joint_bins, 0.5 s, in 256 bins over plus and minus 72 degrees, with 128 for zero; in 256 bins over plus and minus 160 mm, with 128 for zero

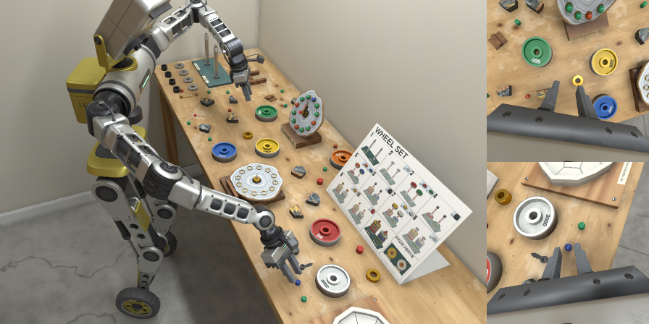R joints 83 45 -115 54 -110 38 58, 640 -467 35, 52 -28 -81, -48 -88 0, 25. L joints 114 61 -115 120 -97 72 59, 435 250 174, 29 0 -96, -1 -100 -1, 33. Torso joints 466. Base. Camera 541 -1175 1088, -6 74 -66, 99 10 2

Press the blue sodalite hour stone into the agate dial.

122 122 130 115 135 124 119 58 128 128 128 128 128 128 128 76 128 128 128 128
